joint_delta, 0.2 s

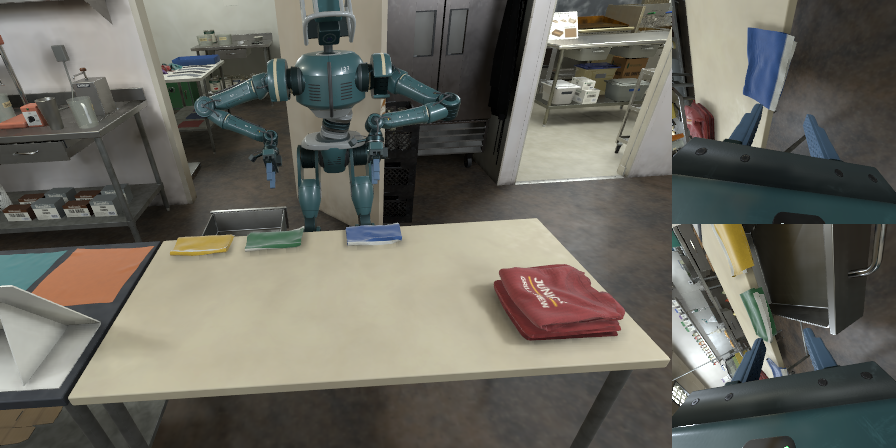R joints 11 77 -74 142 -33 -65 11, 324 -259 873, 83 3 -56, -56 1 -83, 54. L joints 68 48 -89 126 31 -78 -6, 460 146 925, 62 -4 -79, -79 -1 -62, 58. Torso joints 423. Base. Camera 1707 -5 1524, -85 0 -53, 3 100 -5

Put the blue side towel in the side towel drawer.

R563418493462542487451497 L461523480501387544533493
